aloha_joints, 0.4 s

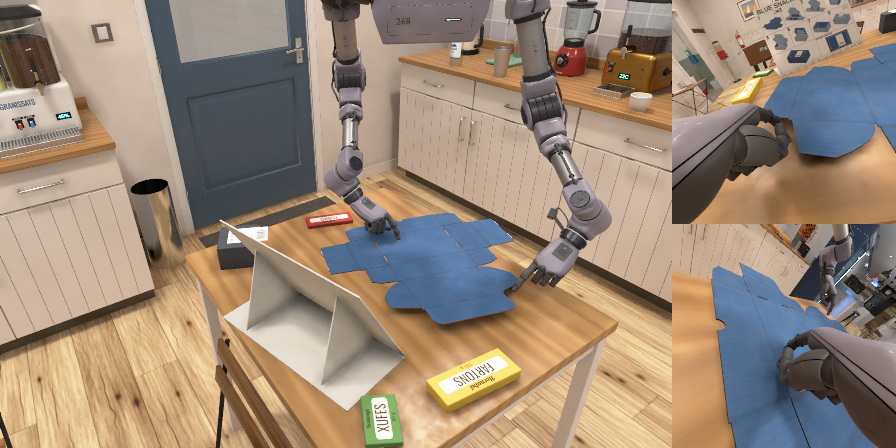R joints -39 -3 95 52 -49 -99, 100 -124 3, 5 9 -99, 45 89 11, 0, tips 32 78 95, 26 110 121, 5 40 64, -11 37 59, -27 36 55. L joints -1 16 68 67 -59 -66, 358 260 22, -13 -28 -95, -75 66 -10, 0, tips 32 -78 95, 26 -110 121, 5 -40 64, -11 -38 59, -27 -36 55. Torso joints 689. Base. Camera 1379 -161 810, -86 -6 -51, -5 100 -4
[-0.019, 0.279, 1.192, 1.178, -1.027, -1.158, 0.00, 0.032, -0.078, 0.095, 0.026, -0.110, 0.121, 0.005, -0.040, 0.064, -0.011, -0.038, 0.059, -0.027, -0.036, 0.055, -0.688, -0.048, 1.665, 0.909, -0.847, -1.724, 0.00, 0.032, 0.078, 0.095, 0.026, 0.110, 0.121, 0.005, 0.040, 0.064, -0.011, 0.037, 0.059, -0.027, 0.036, 0.055, 0.689, 0.000, 0.000, 0.000]

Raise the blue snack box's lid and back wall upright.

[0.030, 0.246, 1.074, 1.177, -0.992, -1.237, 0.00, 0.032, -0.078, 0.094, 0.027, -0.111, 0.121, 0.005, -0.040, 0.064, -0.011, -0.038, 0.059, -0.027, -0.036, 0.054, -0.660, -0.046, 1.605, 0.933, -0.827, -1.758, 0.00, 0.033, 0.078, 0.095, 0.027, 0.110, 0.121, 0.005, 0.040, 0.064, -0.011, 0.037, 0.059, -0.027, 0.036, 0.055, 0.688, 0.000, 0.000, 0.000]
